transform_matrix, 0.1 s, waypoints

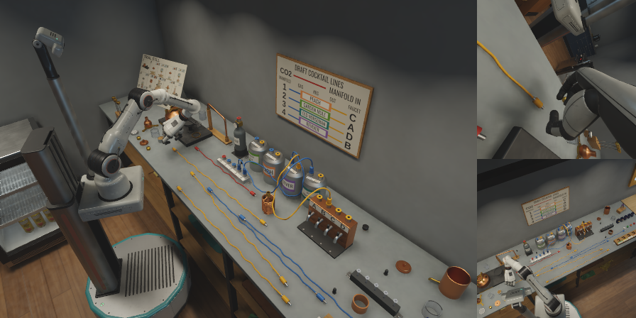R 356 488 866, -21 40 -89, -88 -47 0, 18, tips 24 39 155, 24 95 156, 9 62 105, -14 57 94, -30 56 84. Base. Camera 479 -1312 2029, 13 78 -61, 98 -21 -6
matrix: 0.415 -0.884 -0.214 0.356 -0.791 -0.467 0.396 0.488 -0.450 0.005 -0.893 0.866; gripper: 0.018; thumb: 0.024 0.039 0.155; index: 0.024 0.095 0.156; middle: 0.009 0.062 0.105; ring: -0.014 0.057 0.094; little: -0.030 0.056 0.084
base: 0.000 0.000 0.000

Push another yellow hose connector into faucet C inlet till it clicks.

matrix: 0.408 -0.890 -0.204 0.356 -0.792 -0.456 0.405 0.488 -0.454 -0.004 -0.891 0.862; gripper: 0.019; thumb: 0.025 0.040 0.155; ring: -0.015 0.057 0.094
base: 0.000 0.001 0.000
